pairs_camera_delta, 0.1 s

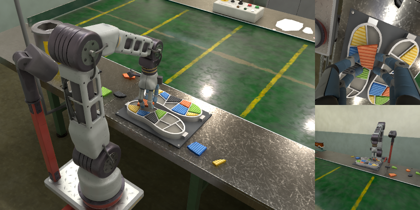R -35 -11 1315, -3 78 62, 28 -59 75, 34, tips 19 -25 146, 18 25 146, -18 20 145, -18 -19 145. Camera 879, 2 -78 -62

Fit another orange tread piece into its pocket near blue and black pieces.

position x=+12 y=+12 z=+2 rotation rx=-0.6 ry=+7.2 rz=+5.4 grip=-15 thumb thumb_x=+0 thumb_y=+5 thumb_z=-1 index index_x=+0 index_y=-5 index_z=-1 middle middle_x=+0 middle_y=+0 middle_z=+0 ring ring_x=+0 ring_y=+0 ring_z=+0
